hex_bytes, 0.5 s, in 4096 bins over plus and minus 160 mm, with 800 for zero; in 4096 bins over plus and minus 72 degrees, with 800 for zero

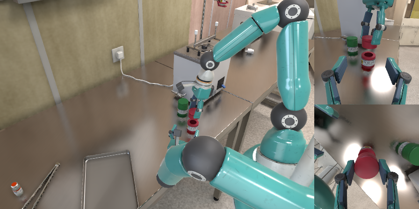R 157 606 768, -15 99 -3, -21 0 98, 49. L 112 630 674, 35 0 94, 94 0 -35, 78. Camera 710, 0 60 80, 100 0 0

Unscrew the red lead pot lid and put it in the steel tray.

8CF7B761E7E47FD8B996380080080080080080030E
